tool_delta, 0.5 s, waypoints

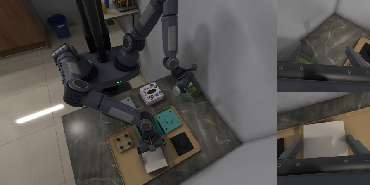R 113 766 70, 25 77 -59, -95 8 -30, 110. L 347 650 401, 72 58 -39, -48 0 -88, 110. Base. Camera 818, 4 86 51, 100 -5 0

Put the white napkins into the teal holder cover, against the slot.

R497496503493501495500 L500501501500500500500 B500500500
